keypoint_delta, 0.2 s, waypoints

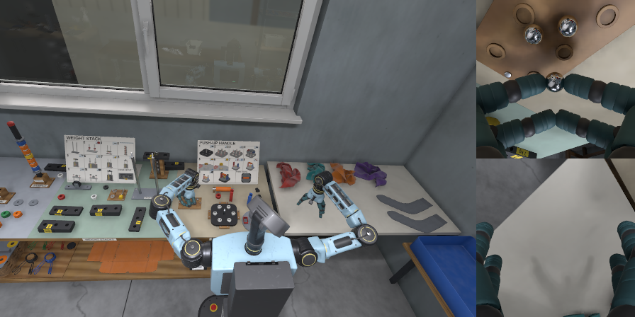R 507 1029 873, 0 100 -1, -81 1 59, 112, tips 19 -66 131, 19 66 131, -19 66 131, -19 -66 131. L -198 1204 976, -16 97 -18, 75 0 -66, 12, tips 19 13 109, 19 -15 109, -19 -6 108, -19 7 108. Base. Camera 1236, 7 64 77, 99 -10 0

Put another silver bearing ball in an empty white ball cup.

R500500500t500500500i500500500m500500500r500500500 L563495478492499508510499492t500499499i500503499m500502499r500499499 B500500500
